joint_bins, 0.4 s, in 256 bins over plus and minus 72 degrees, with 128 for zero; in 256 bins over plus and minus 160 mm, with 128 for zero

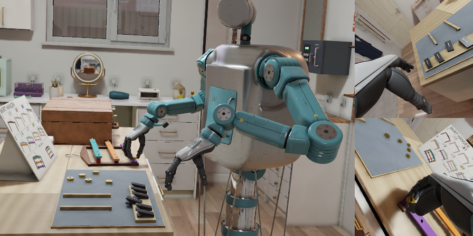R joints -38 45 18 125 38 -49 11, 302 -393 41, 0 0 -100, 100 9 0, 17, tips 15 31 124, 24 63 125, 7 63 125. L joints 3 57 -17 135 28 -76 46, 380 291 125, 0 0 -100, -100 0 0, 96, tips 15 12 123, 21 -106 124, 4 -106 125. Torso joints 410. Base. Camera 983 1526 530, -41 -90 -15, -91 41 5

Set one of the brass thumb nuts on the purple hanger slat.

128 128 127 127 128 129 128 5 127 124 130 129 130 129 128 130 129 128 128 128 128 128 128 128 255 128 128 128 128 128 128 128 128 128 128 128 128 128
